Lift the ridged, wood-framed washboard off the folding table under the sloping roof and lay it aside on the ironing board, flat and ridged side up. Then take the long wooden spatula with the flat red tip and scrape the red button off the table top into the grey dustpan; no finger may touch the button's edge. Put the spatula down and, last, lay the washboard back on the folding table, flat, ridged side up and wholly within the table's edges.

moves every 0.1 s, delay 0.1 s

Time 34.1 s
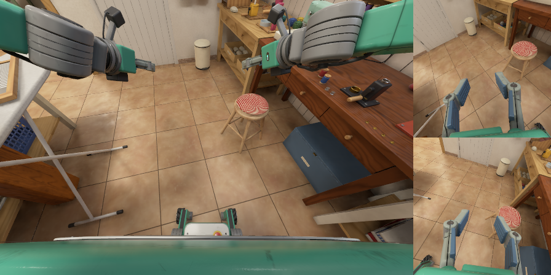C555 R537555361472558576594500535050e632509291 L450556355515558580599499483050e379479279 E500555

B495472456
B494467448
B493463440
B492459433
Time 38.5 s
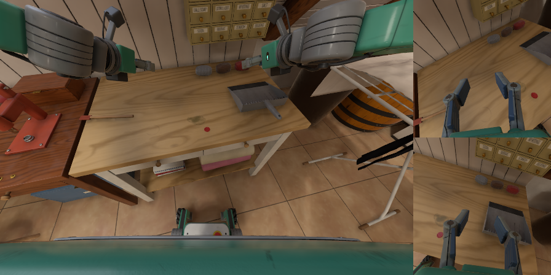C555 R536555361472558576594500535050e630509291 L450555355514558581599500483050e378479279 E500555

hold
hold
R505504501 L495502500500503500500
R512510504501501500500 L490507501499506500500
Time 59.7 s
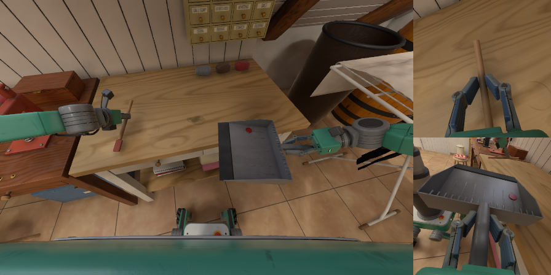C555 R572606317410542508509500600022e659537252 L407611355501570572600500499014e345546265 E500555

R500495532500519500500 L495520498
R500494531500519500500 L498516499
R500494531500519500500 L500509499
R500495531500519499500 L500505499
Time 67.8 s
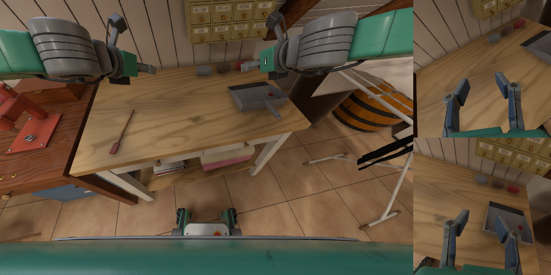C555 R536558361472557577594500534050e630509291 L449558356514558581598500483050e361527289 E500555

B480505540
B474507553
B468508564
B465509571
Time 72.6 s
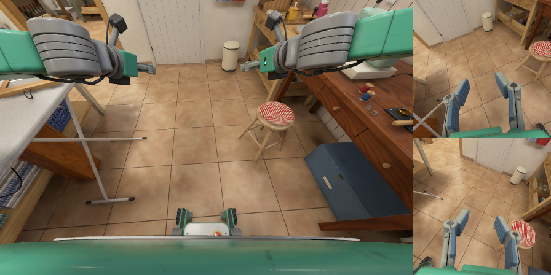C555 R536558361472557577594500534050e630509288 L449558356514557581599500483050e361527289 E500555

B554510551
B559512555
B564513560
B567514563
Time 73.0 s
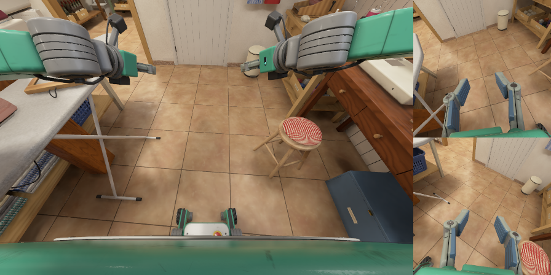C555 R536558361472557577594500534050e631509286 L449558356514557581599500483050e362527288 E500555

B570514566
B572515568
B574516570
B574516570
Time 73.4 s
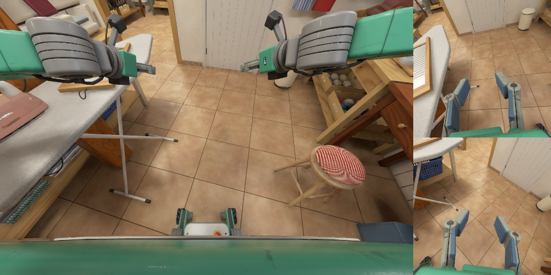C555 R535558361472557577594500534050e631509285 L449558356514557581599500483050e362527288 E500555

B575516570
B574516569
B572515568
B569515566
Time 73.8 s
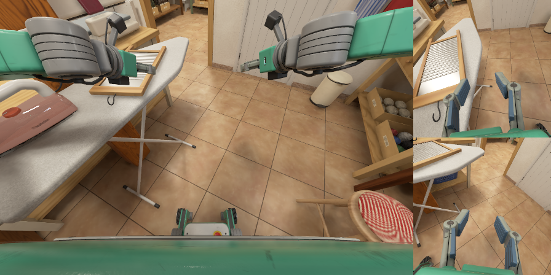C555 R535558361472557577594500534050e631509285 L449558355514557581598500483050e362527287 E500555

B566514563
B563513559
B559511555
B553510550
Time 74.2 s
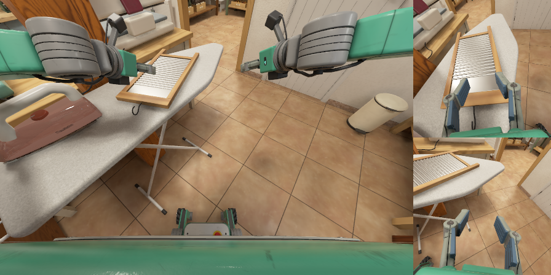C555 R536558360472557577594500534050e631509286 L449558355514557581598500483050e362527287 E500555

B548509545
B542508539
B535507533
B528505527
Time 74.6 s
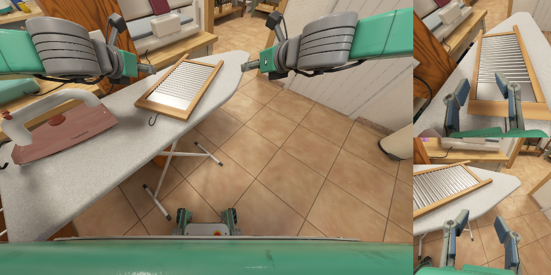C555 R536558360472557577594500534050e631509288 L450558355514557581598500483050e362527288 E500555

B521503520
B513502513
hold
hold
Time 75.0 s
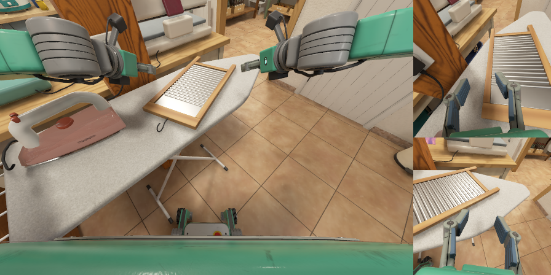C555 R536558360472557577594500534050e630509291 L450558355514558581598500483050e361527288 E500555

hold
hold
hold
hold
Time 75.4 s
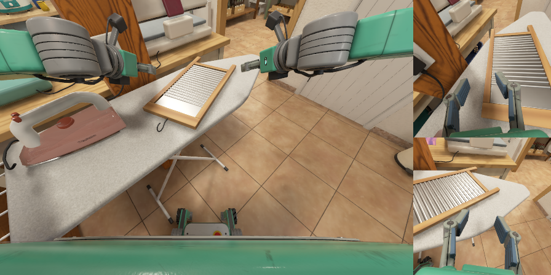C555 R536558361472557577594500534050e630509292 L450558356514557581598500483050e361527288 E500555

hold
R497500499500503500500 L503501506500502500500
R492502500500506500500 L507504515500504500500
R484504502500511500500 L511509528500507500500
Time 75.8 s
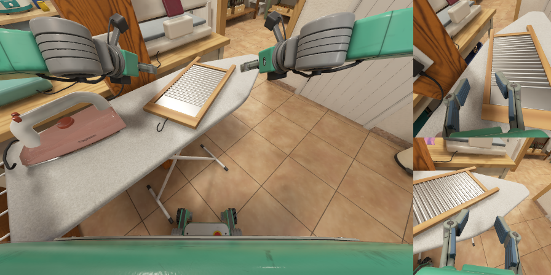C555 R535558361474557578595500532050e629509293 L450559358516557580598500481050e361527289 E500555

R479505502500515500500 L515512537500510500500
R475506502500518500500 L518514544500511500500
R474507501500519500500 L518516545501512500500
R474507501500520500500 L517519540501510499500
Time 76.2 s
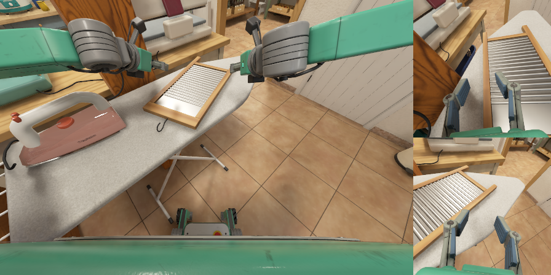C555 R525562362494558581600501507050e609508305 L458566376527558577594500466050e368530295 E500555

R474507501501520499500 L514521533501508499500
R474507501501520499500 L511521522e514516512
R474508501500519500500 L507518513501502500500
R475508501500518500500 L504511506
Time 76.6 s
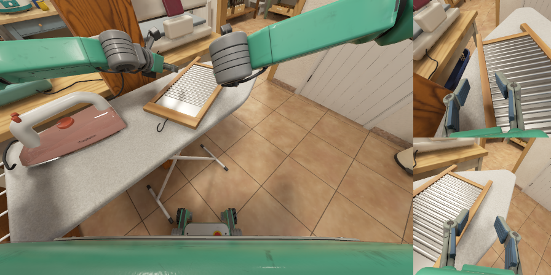C555 R516565363515557581598500482050e592509311 L462574386533558575591500460050e373534299 E500555

R478510501500517500500 L503505502
R485514504501513500500 L502500499500500500500
R493518507501509500500
R500518508500505500500
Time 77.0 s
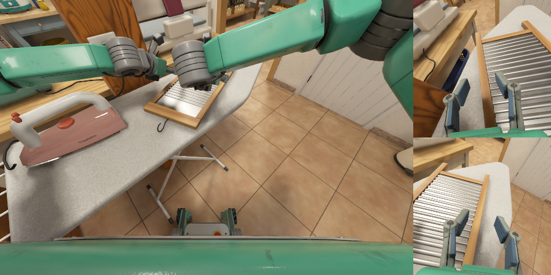C555 R508571365532557576592500461050e573514315 L463577387533557575591500459050e375536300 E500555

R503515506 L502498499
R503509503
hold
hold
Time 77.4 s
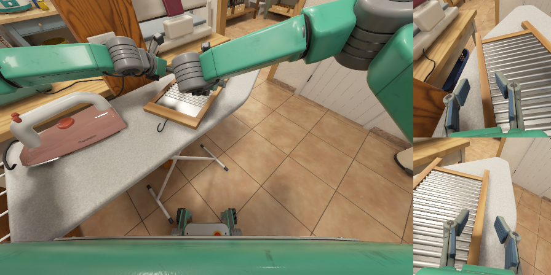C555 R508577367534558574591500459050e570518316 L463576387533557575591500459050e375536300 E500555

hold
hold
R501503499 L501503499
R501509500 L501509500
R501516501 L501516501
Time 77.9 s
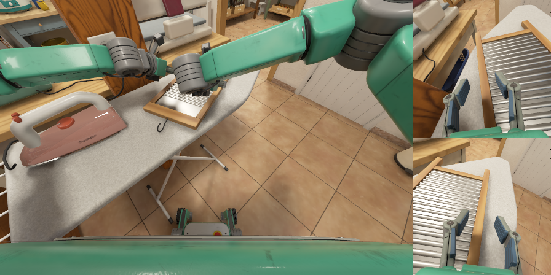C555 R508578367534558574591500459050e570519316 L463578387533557575591500459050e375536300 E500555

R501519501 L501519501500501500500
R502518500 L501517500
R502512499 L501512500
R501506499 L502507499
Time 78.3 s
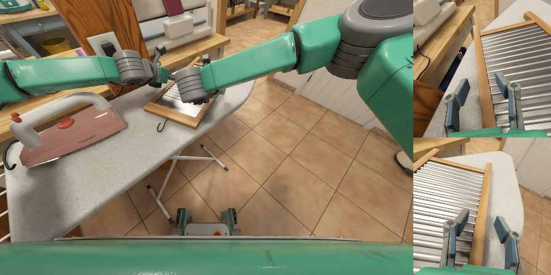C555 R508585368534557574591500459050e569523316 L463585388534557574591500458050e375540301 E500555

R501503498 L501503498
R501501499 L501502498
hold
hold
R501500499500500500460 L501502498499500500460
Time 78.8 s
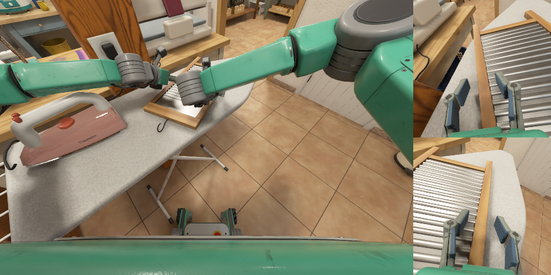C555 R508587368534557575591500459050e568524317 L463586389534557575591500459050e375541301 E500555

R501500499500500500460 L501502498499500500460
R501500499500500500460 L501502498500500500460
hold
R502501499499500499460 L501503497499500501461
hold
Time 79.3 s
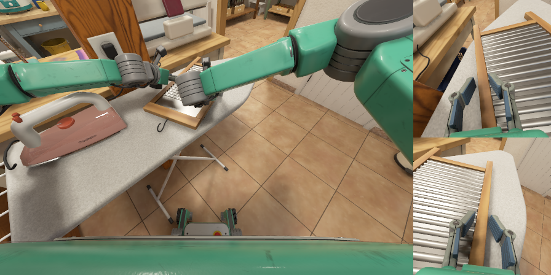C555 R508586368533557575591501459022e568524317 L463586389534556575591500459016e375542301 E500555

hold
hold
hold
hold
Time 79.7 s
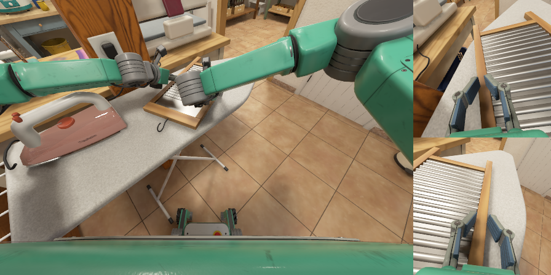C555 R508586368533557575591501459023e568524317 L463586389534557575591500459000e376541301 E500555

hold
hold
L501500497
L501496497499500501516
L501491497
